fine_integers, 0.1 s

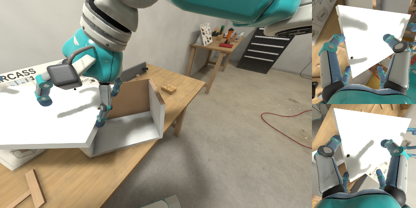R 364 78 293, 13 57 -81, 82 40 41, 112, tips 0 -68 122, 56 0 124, 0 57 124, -70 0 122. L 416 310 292, -13 -58 -81, 56 -72 42, 109, tips 0 61 123, 61 0 124, 0 -61 123, -62 0 123. Base. Head -15 42. Camera 158 -22 427, 72 -19 -67, -26 -97 0
36356,7761,29341,-13759,-24758,-8806,11240,0,-6845,12170,5615,0,12376,0,5735,12394,-7009,0,12153,41569,31034,29236,24591,7010,-4030,10908,0,6115,12273,6090,0,12357,0,-6133,12320,-6215,0,12336,0,0,0,-2615,7331

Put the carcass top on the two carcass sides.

36293,8608,29762,-13650,-24566,-9249,9852,0,-6059,12379,5763,0,12404,0,5882,12422,-6210,0,12347,41446,29969,29408,24278,7006,-4175,9401,0,6180,12268,5170,0,12522,0,-3330,12420,-6243,0,12333,0,0,0,-2587,7331
